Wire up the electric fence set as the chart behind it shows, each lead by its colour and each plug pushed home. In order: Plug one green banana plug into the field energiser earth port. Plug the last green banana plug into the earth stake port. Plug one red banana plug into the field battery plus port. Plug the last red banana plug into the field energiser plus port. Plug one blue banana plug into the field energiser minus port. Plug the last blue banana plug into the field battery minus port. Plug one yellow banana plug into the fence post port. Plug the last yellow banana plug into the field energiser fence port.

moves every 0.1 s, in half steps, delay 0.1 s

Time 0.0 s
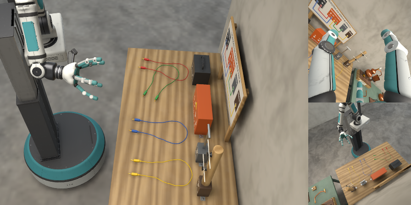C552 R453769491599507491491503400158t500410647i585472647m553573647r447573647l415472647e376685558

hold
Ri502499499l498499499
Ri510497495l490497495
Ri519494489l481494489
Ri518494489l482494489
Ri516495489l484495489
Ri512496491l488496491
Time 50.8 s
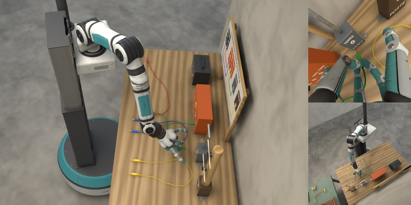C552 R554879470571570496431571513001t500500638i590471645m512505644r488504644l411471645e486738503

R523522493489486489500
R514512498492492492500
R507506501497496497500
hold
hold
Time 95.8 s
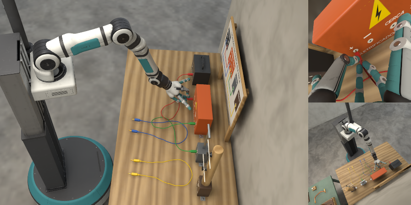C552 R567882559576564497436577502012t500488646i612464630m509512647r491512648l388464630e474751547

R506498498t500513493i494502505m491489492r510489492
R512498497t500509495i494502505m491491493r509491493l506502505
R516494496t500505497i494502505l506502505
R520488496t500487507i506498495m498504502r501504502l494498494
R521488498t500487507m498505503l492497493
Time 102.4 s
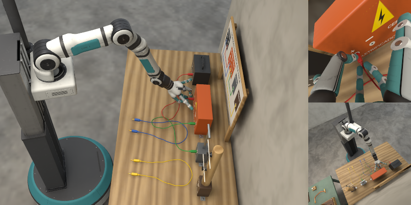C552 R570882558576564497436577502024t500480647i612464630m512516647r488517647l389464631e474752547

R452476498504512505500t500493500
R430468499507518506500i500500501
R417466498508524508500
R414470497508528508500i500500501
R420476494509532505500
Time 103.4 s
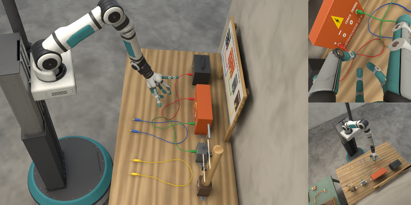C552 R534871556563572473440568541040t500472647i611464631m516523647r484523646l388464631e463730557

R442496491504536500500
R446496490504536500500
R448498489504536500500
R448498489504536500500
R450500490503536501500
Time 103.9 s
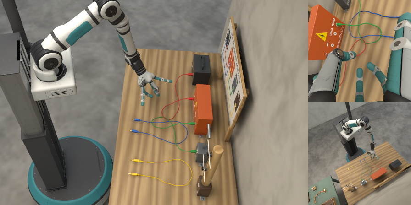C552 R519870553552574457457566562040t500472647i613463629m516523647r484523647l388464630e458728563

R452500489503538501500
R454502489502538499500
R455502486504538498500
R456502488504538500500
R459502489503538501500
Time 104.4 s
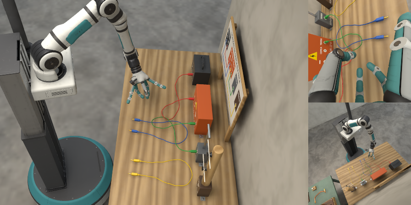C552 R506871550535575444482564575040t500472647i613463629m516523647r484523647l388464630e456728566

R460504488502538499500
R462504487502540499500
R463502489504540500500
R465502489504538500500
R467502488503538501500
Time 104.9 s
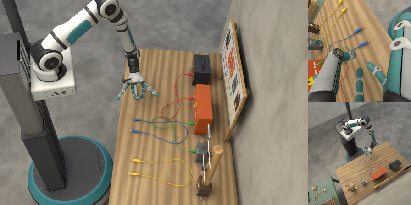C552 R495872547513577437511562578040t500472647i613463629m516523647r484523647l388464630e456729567

R467504488503538503500
R467504488503540503500
R469504489503540503500
R469506489503538503500
R470506486503538503500
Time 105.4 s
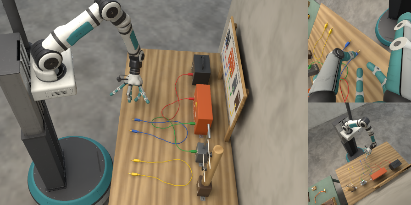C552 R486874545488579439538560571040t500472647i613463629m516523647r484523647l388464630e459730564

R471504488503538503500
R472504490504540505500
R474504489502540506500
R475506487502538506500
R473506487502538506500
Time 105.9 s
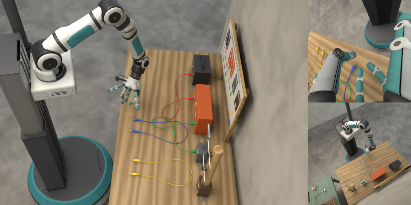C552 R478875543465579450559561554040t500472647i613463629m516523647r484523647l388464630e463732558

R473506487503538507500
R476506488503538507500
R476506488503538507500
R476504488503538507500
R476506488503538507500
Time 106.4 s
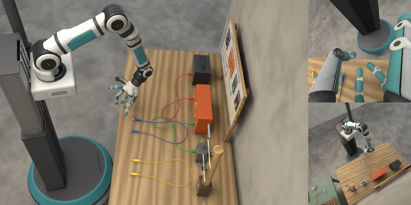C552 R470877540445577468570564532040t500472647i613463629m516523647r484523647l388464630e468735550

R476508488503538507500
R476508488503538507500
R478506488502538510500
R478506488502538510500
R478508488504538509500
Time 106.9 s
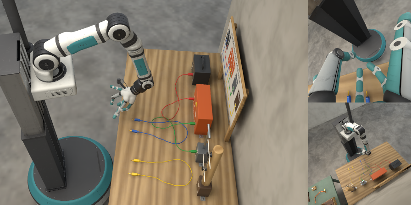C552 R464880539431572492572569507040t500472647i613463629m516523647r484523647l388464630e472738539

R478508488504536509500
R476512488502528510500
R476514490501520508500
R482512494500510506500
R490508496
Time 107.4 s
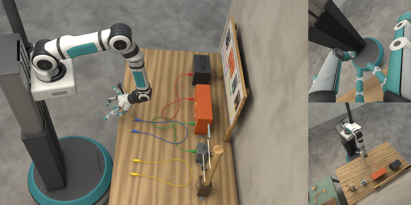C552 R458883536426566512565575490040t500472647i613463629m516523647r484523647l388464630e475743528

hold
R497500499500500500500
hold
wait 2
B505495500
B513485500
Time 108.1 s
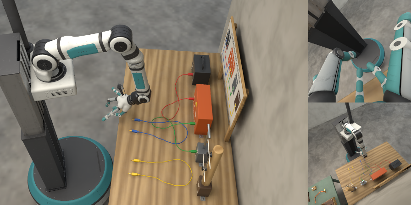C552 R457884536425565512564576489040t500472647i613463629m516523647r484523647l388464630e475745527

R503500497 B522474500
B530466500
B536459500
B540455500
B540455500
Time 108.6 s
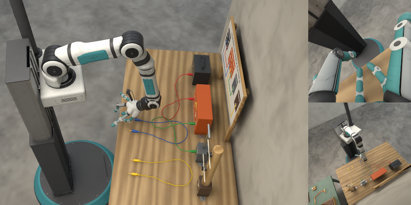C552 R473884525425565512564576489040t500472647i613463629m516523647r484523647l388464630e491745516

B539457500
B535461500
B529467500
B521475500
B513485500
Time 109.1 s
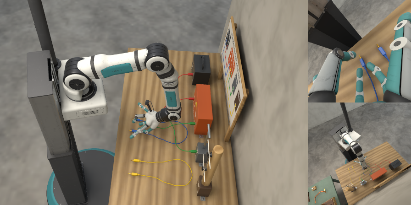C552 R498884508425565513564576489040t500472647i613463629m516523647r484523647l388464630e516745499

hold
hold
hold
hold
hold
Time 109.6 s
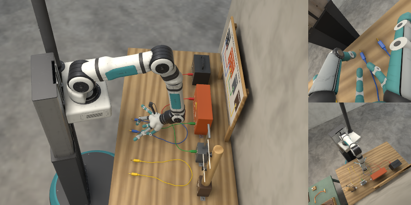C552 R501883506425565512565576489040t500472647i613463629m516523647r484523647l388464630e520745496

hold
hold
hold
hold
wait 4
R494504500
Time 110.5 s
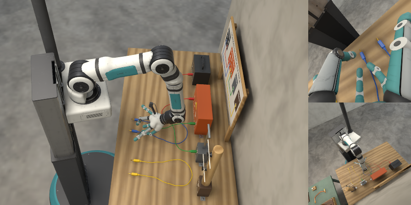C552 R502884505425565512564576489040t500472647i613463629m516523647r484523647l388464630e520745496

R486510502
R477516503
R474522504
R470526506
R469524504499502498500l499499499
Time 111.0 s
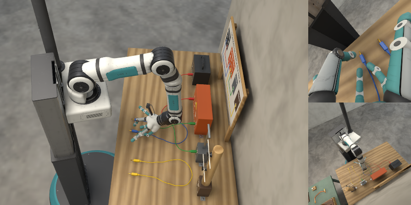C552 R497888506425565512564576489040t500472647i613463629m516523647r484523647l388464630e521747497

R475522502t500501500m499499500r500499500l498499498
R483520501t500502500r501499500l499499499
R492516501t500502499m499498499r501498499l499500499
R498512501t500509496i498501502m495493497r505493497l502501502
Rt500501500i500501500m500501500r500501500l500500499
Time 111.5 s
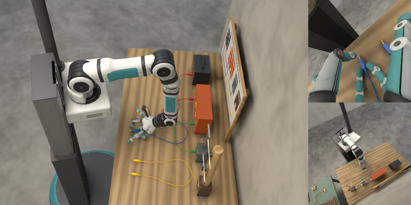C552 R492894507426566513565575489035t500474646i613463629m515520646r484520646l388463630e522752498

R499502498t500506498i499501501m497497499r504497499l501500500
Rt500511495i496501503m494493496r507493496l502501502
Ri494501505l504502504
Rt500511493i494502505m492491494r508491494l505502504
Ri494502505l506502504
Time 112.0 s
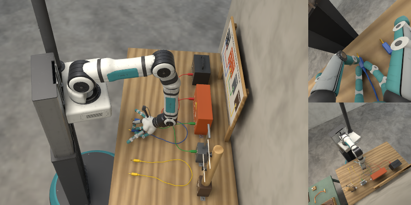C552 R493894507426566513565575489015t500488640i608465633m513512643r488512643l393466635e522753498

Rt500506497i494502505m491493495r509493495l505501503
Rt500503500i494502504m491495496l506502504
Ri494502504l507502504
Rt500502500i494502504m490496496r510496496l507502504
Rt500503499i493502504m490496496r510496496l505502503
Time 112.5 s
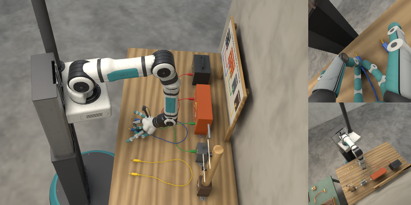C552 R493894507426566513565575488006t500495637i599468640m512506641r488507641l403469641e522753498

Rr510496496l505502503
Rt500499501i496501502m491498497r509498497l505502502
R497496499t500500501i496501502m490497496r510497496l503501501
R497490499t500501500r511496495l502500501
R499480498i497501501r510496495
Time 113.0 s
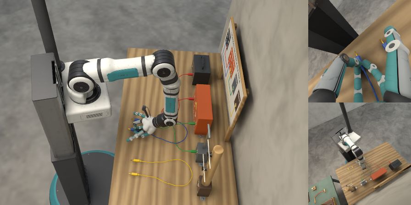C552 R493894507426566513565575488004t500496637i592470644m512506642r488506642l410471645e522752498

R499468498m489497495
R497460499i498501500
R497456499
R497460499r511497495
R499472498
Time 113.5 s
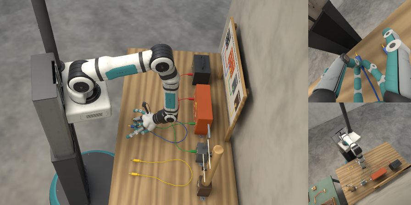C552 R493885507426566513565575488004t500497637i588471645m512505642r488505642l411471645e520744498

R499484498i501500500
hold
hold
hold
R498494501500496500500
R498486501501490497500
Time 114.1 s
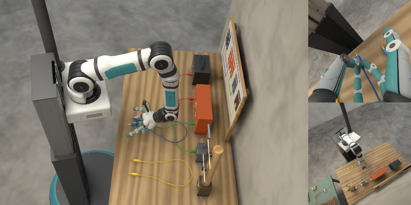C552 R493882507426566513565575488004t500497637i589471645m512505642r488506642l411471645e518741498

R501476502500482496500
R502470504498474494500
R503468507498466494500
R506468508500462494500
R508472508500462494500
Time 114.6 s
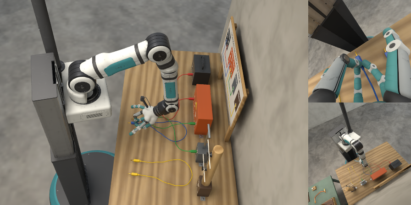C552 R493876508427569498569573501004t500497637i589471645m512505642r488506642l411471645e515734505

R508474508500464494500
R506476510498464494500
R508476510497462493500
R508478510498462494500
R508480510498462494500
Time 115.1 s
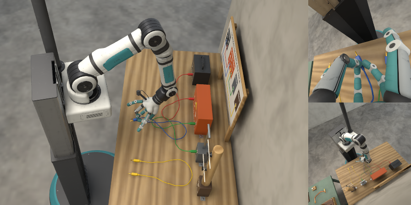C552 R496869510437573472568568525004t500497637i589471645m512505642r488506642l411471645e508726518

R508482510498462494500
R511482511498462496500
R511482511498462496500
R511484511498464494500
R511486511496464495500
